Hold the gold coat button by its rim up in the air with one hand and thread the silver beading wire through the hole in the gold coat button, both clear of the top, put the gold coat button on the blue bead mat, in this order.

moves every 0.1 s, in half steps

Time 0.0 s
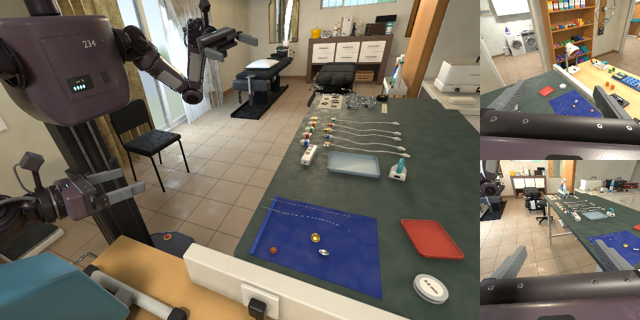C532 R431573349566521572575490434110e316517306 L498519414561518423421519442110e438567506

R498498501 L497498503
B502502499
B509508498
B517516496
R507500505 L509504505 B525523494
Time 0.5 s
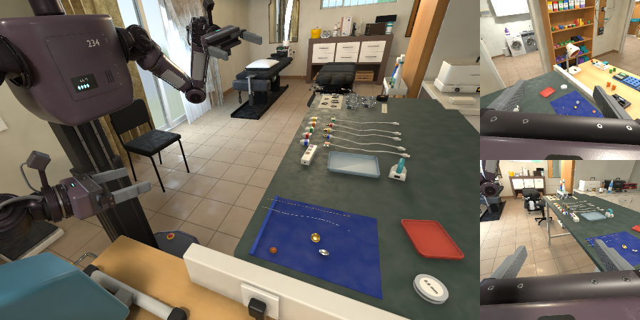C532 R436573349567520571574490434110e320518307 L503518414561518423421520442110e444567507

B533530492
B539536490
B544540489
B546542488
B548543488
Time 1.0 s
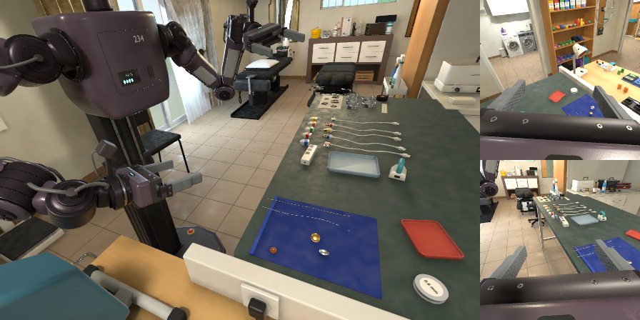C532 R464573354570521569571490431110e344518316 L534519416557518420418519446110e475567511

B547542488
B546541489
B543539489
B538534490
B531528492
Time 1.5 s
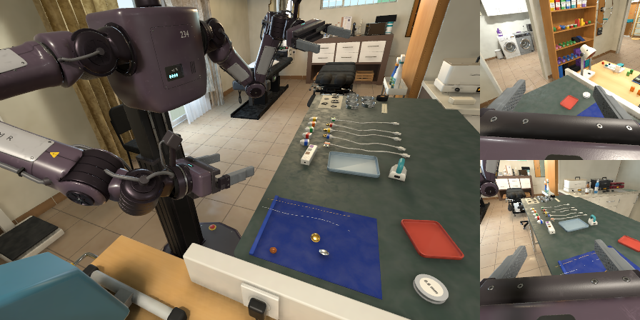C532 R492573358572521566569490428110e370517325 L564519416554518418416519449110e510567514

B524522494
B516515496
B507507498
hold
hold
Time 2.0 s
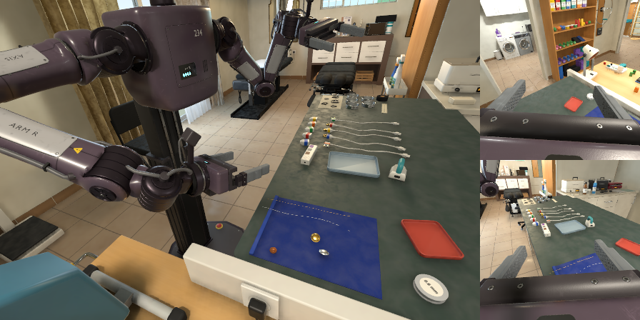C532 R498573358573521565568490427110e379516327 L570519416553518417416519450110e521567515

hold
hold
hold
hold
hold
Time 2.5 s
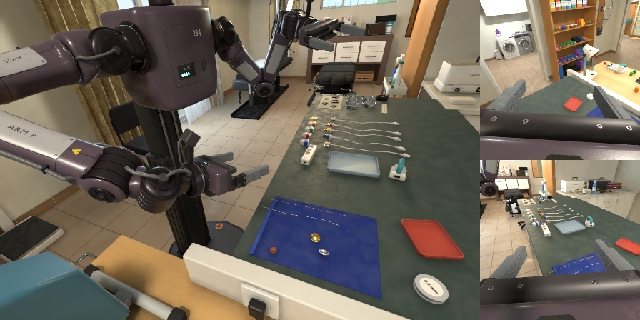C532 R498573358573521565568490427110e379517327 L571519416553518417416519450110e521567514

hold
hold
R512508493497498503460 L490522490502498512460
R530516483495498507460 L482548478505496525460
R538520480494498508460 L479560471507496531460
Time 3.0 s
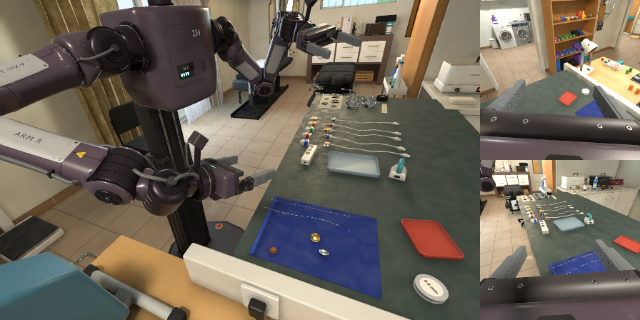C532 R502576356572524565569490428110e380523327 L568526413552527419415510449110e522566514

R538522480492496509500 L475564469507496533500e529470510
R537524483493496511500 L472566471508494535460e534462513
R534524485493496511460 L473564473508494535460e535460508
R533524483490496510460 L472564471507496533460e534460503
R532524482490498510466 L473566470507496533467e534462498
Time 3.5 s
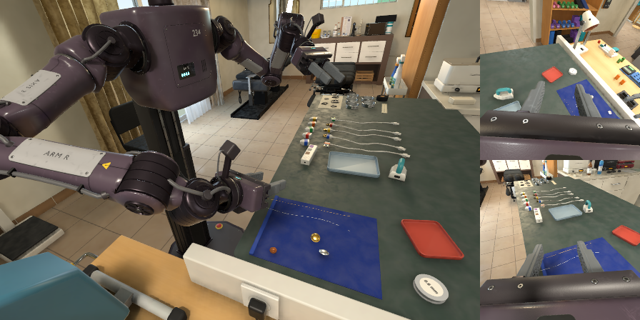C532 R512583350566535566572492431047e392536325 L561544404544548424418487444041e530557516

R531524485492498509500 L474566472508496535500e532468489
R531526485492496509500 L474564472506496536500e526476481
R530526486492496509500 L473564470508496535500e523490471
R527526486492496509500 L473564470507496533500e519494469
R526528487493498511500 L473564470507494533500e513502466
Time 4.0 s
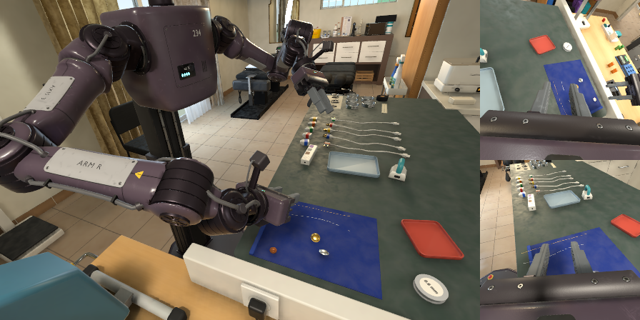C532 R521590345560545566575494435035e406541324 L554563395529565430429465439029e537551511

R526528487493498511500 L472564471507494533500e511504466
R524528488492496509500 L472564471508496535500e511504466
R522528490492496509500 L473564470505496535500e504510463
R522530490492498509500 L475564469505496535500
R521530491492498509500 L474564472507496533500
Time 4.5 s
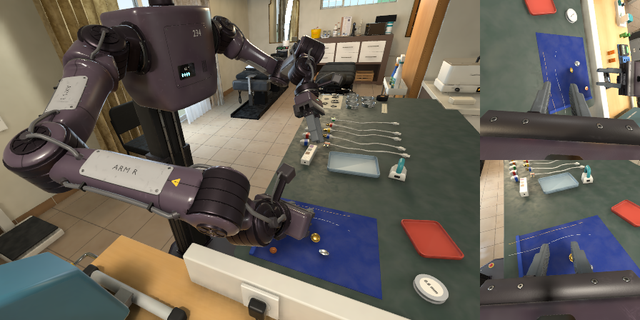C532 R528599341554555564578497437035e419542323 L547581386508576435446449433029e538554501

R518530490492496509500 L473564470507496533500
R518530490490496510500 L473564470507494533500
R518530493490496510500 L474564472507494533500
R516530495492498509500 L474562472507496533500
R512526496 L477556475507496531500
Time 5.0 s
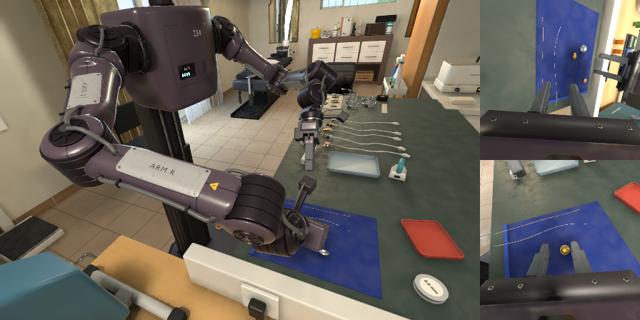C532 R533608338547564561580500440035e432541325 L541599377486579441468440427029e536560490

R507522497497498503500 L479546481505496525500
R503512497 L487524490
R500502503 L496506498500500503500
L500498503500500500500
hold
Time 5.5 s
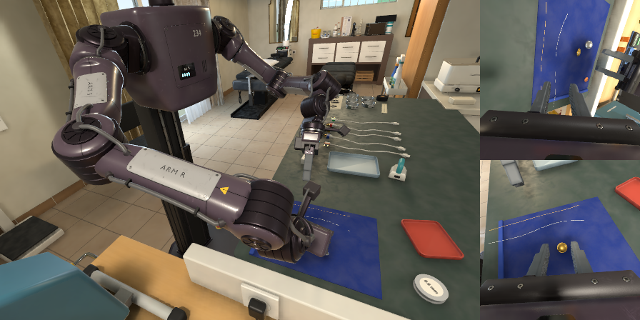C532 R534610338546564561580500440035e436541326 L539604375480579442474439426029e534562486

hold
hold
R498498504 L500498503
R498496507 L498496504
hold
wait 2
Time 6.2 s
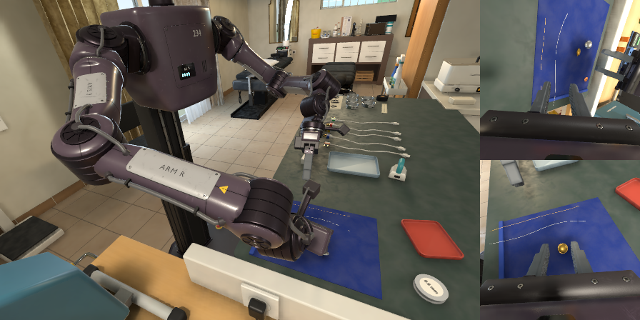C532 R534610338546564561580500440035e436541326 L538603375480579442474439426029e535562486

R506506511
R514514520500502500500 L500498503
R519522526
R519528523500502500500
R511532517e530504512
